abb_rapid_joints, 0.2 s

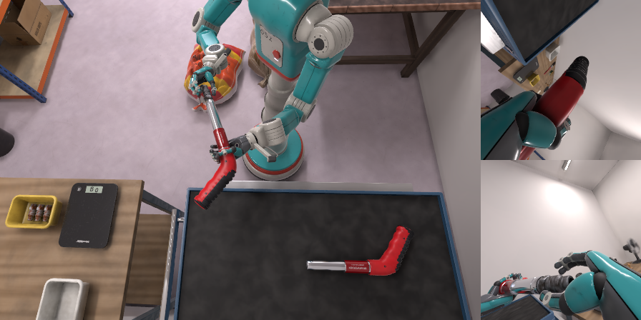R joints 27 36 -51 131 132 33 -36, 337 12 1098, 42 91 1, 77 -37 52, 30, tips 10 11 82, 16 51 82, 4 51 83, -7 27 43, -14 26 39. L joints 19 3 12 115 48 -37 147, 435 175 1123, 64 -14 76, -72 23 65, 0, tips 9 -28 78, 11 -36 79, 2 -35 79, -8 -38 80, -20 -38 71. Torso joints 405. Camera 516 388 1685, -18 -28 -94, -73 68 -6
T_ROB_R: MoveAbsJ [27.0,35.7,-51.1,130.7,131.6,33.0,-35.7], vmax, fine, tool0;
T_ROB_R: g_MoveTo 30.4;
T_ROB_R: Set_thumb [9.9,10.5,82.1];
T_ROB_R: Set_index [16.0,51.0,82.4];
T_ROB_R: Set_middle [4.3,50.8,82.5];
T_ROB_R: Set_ring [-6.5,26.8,43.2];
T_ROB_R: Set_little [-13.8,26.2,38.8];
T_ROB_L: MoveAbsJ [18.8,3.0,11.9,115.4,48.0,-37.2,147.1], vmax, fine, tool0;
T_ROB_L: g_MoveTo 0.0;
T_ROB_L: Set_thumb [9.1,-28.4,77.9];
T_ROB_L: Set_index [11.2,-36.2,79.0];
T_ROB_L: Set_middle [2.5,-34.7,78.9];
T_ROB_L: Set_ring [-8.5,-38.5,79.9];
T_ROB_L: Set_little [-19.9,-38.2,71.1];
Set_torso [405.2];

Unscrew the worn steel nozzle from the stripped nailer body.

T_ROB_R: MoveAbsJ [32.1,35.6,-53.5,137.7,155.6,50.0,-37.1], vmax, fine, tool0;
T_ROB_R: g_MoveTo 30.8;
T_ROB_R: Set_thumb [10.0,10.0,82.6];
T_ROB_R: Set_index [16.0,50.8,82.4];
T_ROB_R: Set_middle [4.3,50.7,82.5];
T_ROB_R: Set_little [-13.6,26.3,38.8];
T_ROB_L: MoveAbsJ [18.9,2.9,12.0,115.5,47.8,-37.5,147.4], vmax, fine, tool0;
T_ROB_L: Set_thumb [11.3,-48.4,66.1];
T_ROB_L: Set_index [13.2,-24.7,74.4];
T_ROB_L: Set_middle [2.5,-34.5,78.8];
T_ROB_L: Set_little [-19.4,-37.2,70.9];
